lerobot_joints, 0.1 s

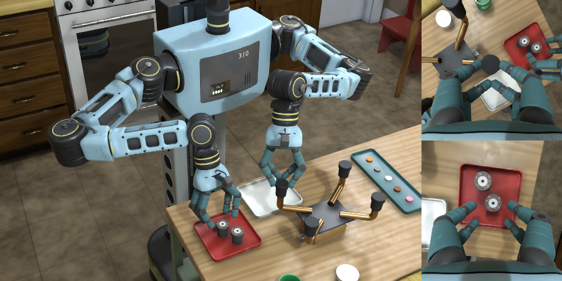R joints 69 71 -66 135 -111 88 -29, 427 -239 47, 36 -2 -93, 0 -100 2, 48, tips 19 -32 131, 19 32 131, -19 32 131, -19 -32 131. L joints 85 5 -68 90 68 -95 130, 479 -99 138, 31 -23 -92, -63 -78 -2, 25, tips 19 19 130, 19 -22 132, -19 -6 126, -19 6 126. Torso joints 658. Base. Camera 1159 -713 957, -67 42 -62, 53 85 -1
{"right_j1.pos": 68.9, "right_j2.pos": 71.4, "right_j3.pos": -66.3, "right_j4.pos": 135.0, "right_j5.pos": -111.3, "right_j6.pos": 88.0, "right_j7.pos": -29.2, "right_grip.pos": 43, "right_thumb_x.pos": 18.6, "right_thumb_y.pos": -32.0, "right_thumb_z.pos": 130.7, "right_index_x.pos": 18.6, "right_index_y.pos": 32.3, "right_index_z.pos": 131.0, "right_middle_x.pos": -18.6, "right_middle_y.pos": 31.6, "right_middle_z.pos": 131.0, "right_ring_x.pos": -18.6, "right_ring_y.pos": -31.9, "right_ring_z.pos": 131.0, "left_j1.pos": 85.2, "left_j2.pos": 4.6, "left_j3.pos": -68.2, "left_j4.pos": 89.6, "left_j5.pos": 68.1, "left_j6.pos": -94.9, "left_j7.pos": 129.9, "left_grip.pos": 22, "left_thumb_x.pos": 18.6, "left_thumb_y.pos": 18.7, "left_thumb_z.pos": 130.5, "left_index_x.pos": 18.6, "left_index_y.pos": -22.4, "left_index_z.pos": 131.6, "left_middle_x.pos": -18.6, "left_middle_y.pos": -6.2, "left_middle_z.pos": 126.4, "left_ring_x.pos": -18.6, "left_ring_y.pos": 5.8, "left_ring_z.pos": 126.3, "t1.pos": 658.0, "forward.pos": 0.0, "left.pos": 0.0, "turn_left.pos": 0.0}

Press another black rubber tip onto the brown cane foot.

{"right_j1.pos": 68.9, "right_j2.pos": 71.3, "right_j3.pos": -66.3, "right_j4.pos": 135.0, "right_j5.pos": -111.3, "right_j6.pos": 88.1, "right_j7.pos": -29.2, "right_grip.pos": 43, "right_thumb_x.pos": 18.6, "right_thumb_y.pos": -31.8, "right_thumb_z.pos": 130.7, "right_index_x.pos": 18.6, "right_index_y.pos": 32.3, "right_index_z.pos": 131.4, "right_middle_x.pos": -18.6, "right_middle_y.pos": 31.4, "right_middle_z.pos": 131.1, "right_ring_x.pos": -18.6, "right_ring_y.pos": -31.8, "right_ring_z.pos": 131.0, "left_j1.pos": 85.1, "left_j2.pos": 4.6, "left_j3.pos": -68.3, "left_j4.pos": 89.3, "left_j5.pos": 68.1, "left_j6.pos": -94.9, "left_j7.pos": 129.8, "left_grip.pos": 9, "left_thumb_x.pos": 18.6, "left_thumb_y.pos": -10.3, "left_thumb_z.pos": 114.5, "left_index_x.pos": 18.6, "left_index_y.pos": 23.1, "left_index_z.pos": 100.1, "left_middle_x.pos": -18.6, "left_middle_y.pos": 20.3, "left_middle_z.pos": 105.4, "left_ring_x.pos": -18.6, "left_ring_y.pos": -20.7, "left_ring_z.pos": 105.3, "t1.pos": 657.8, "forward.pos": 0.0, "left.pos": 0.0, "turn_left.pos": 0.0}
